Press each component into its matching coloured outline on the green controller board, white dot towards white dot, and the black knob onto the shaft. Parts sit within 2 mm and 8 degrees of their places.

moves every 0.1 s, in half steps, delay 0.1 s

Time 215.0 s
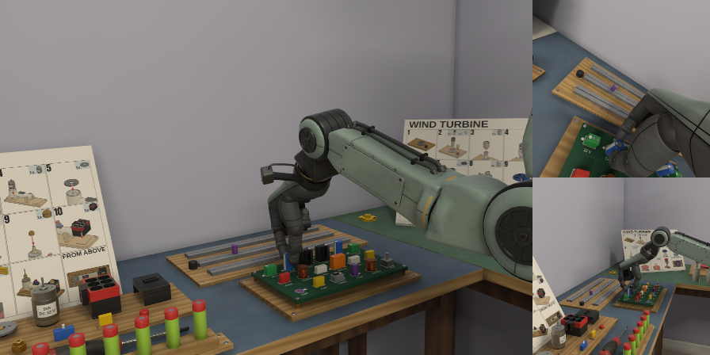C510 R512572462499600502465498594010t519535648i521574650m508554577r487551568e576535366

Rt501499500i500503500m500499505r500499507
Rt500501500m500497506r500499506
Ri500499500m500498505r500499505
Rm500499504r500499503
Rm500501502
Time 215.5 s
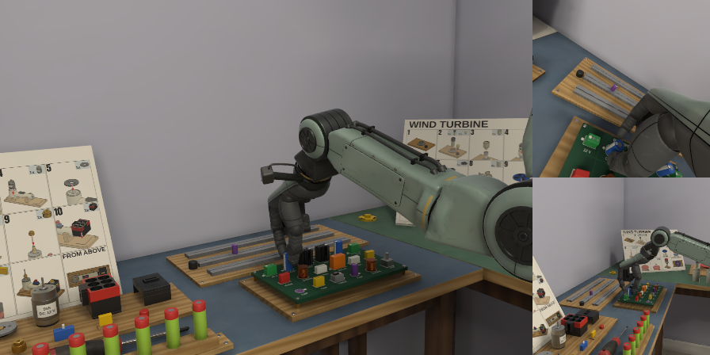C510 R512572462499600502465498594011t519534648i521579650m508551587r487549579e576535366

R500496500m500501502
R500488500m500501502
R498474502
R496456506
R483446521
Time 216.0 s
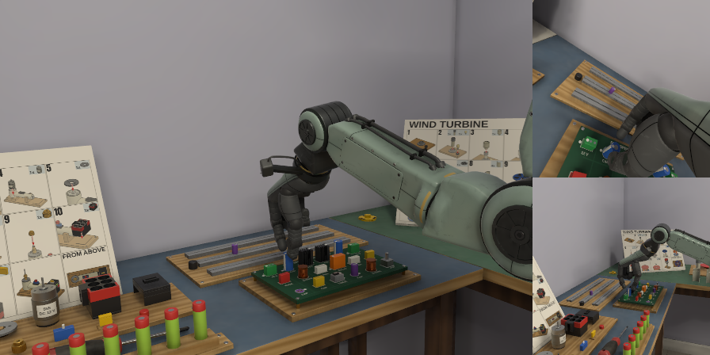C510 R512568462499600502465498594012t519534648i521578650m508552589r487548579e576535367

R461448544502498500500
R444464563504496502500
R435494574504494502500
R431520578504494502500
R433534578504494502500
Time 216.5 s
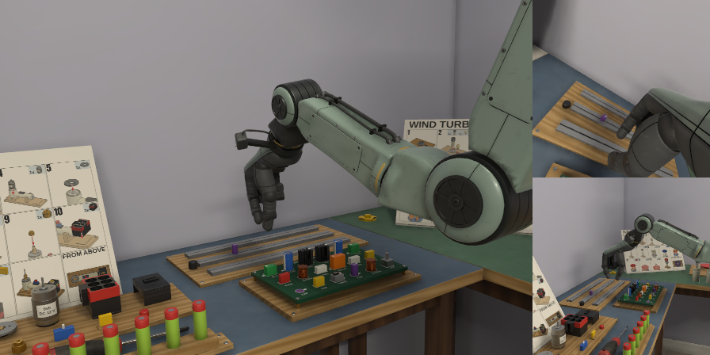C510 R499560478498600504462496592012t519534648i521578650m508552589r487548579e565529381

R440542569504494502500
R450544557506496504500
R464540540
R481532523
R491520510
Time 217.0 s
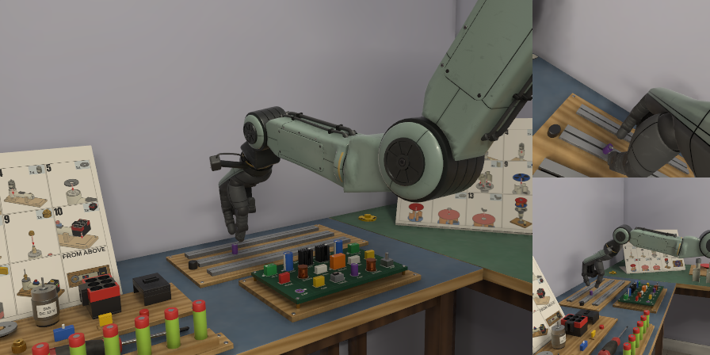C510 R485570493497600506459493591012t519534648i521578650m508552589r487548579e555520395

R498510502
hold
hold
R500500498500498500500
hold
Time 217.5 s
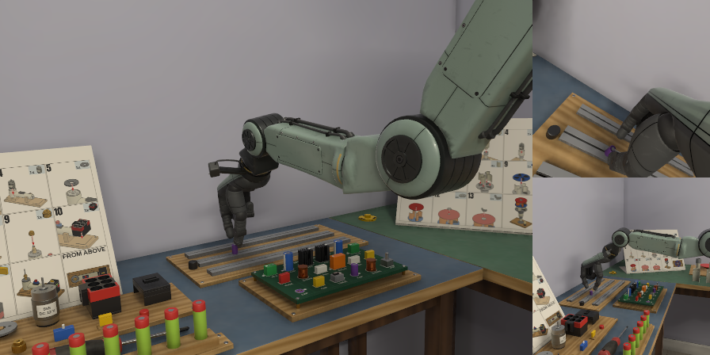C510 R484572494496600507458492591012t519534648i521578650m508552589r487548579e554519395

hold
R500512500
R500524500i500499500
R500524500t500504500i500496500
R500516500
